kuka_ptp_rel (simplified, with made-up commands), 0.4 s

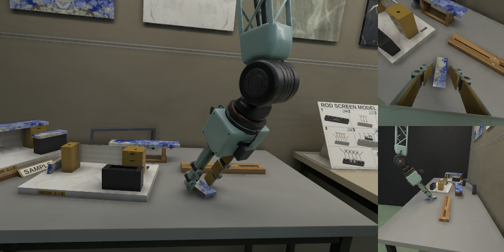R joints 39 54 137 20 -45 7, 507 -487 884, 24 -50 -83, -90 -44 0, 61. Torso joints 266. Camera 627 94 1151, -12 -97 -19, -99 11 7

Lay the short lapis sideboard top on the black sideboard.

PTP_REL {A1 0.06, A2 0.30, A3 -0.27, A4 -0.04, A5 0.00, A6 -0.02}
